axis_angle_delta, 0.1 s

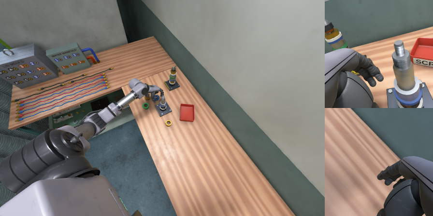R 291 -413 102, 0 0 -100, 100 0 0, 96, tips 15 -12 123, 26 105 124, 5 106 125, -16 106 122, -40 102 103. L 507 428 116, 3 -31 -95, -100 -1 -2, 55, tips 15 -11 125, 24 -81 125, 5 -82 126, -11 -40 65, -27 -38 59. Base. Head 48 62. Camera 203 48 879, 31 35 -88, 74 -67 0

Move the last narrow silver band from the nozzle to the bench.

right position: 0.0 -0.1 0.0
left position: 0.6 -3.5 -0.4; rotation: -1.00 -0.02 0.01 1.6; gripper: 5.5; thumb: 0.0 0.0 0.0; index: 0.0 0.0 0.0; middle: 0.0 -0.1 0.0; ring: 0.0 0.0 0.1; little: 0.0 0.0 0.0
base: 0.0 0.0 0.0
head: -0.2 0.0
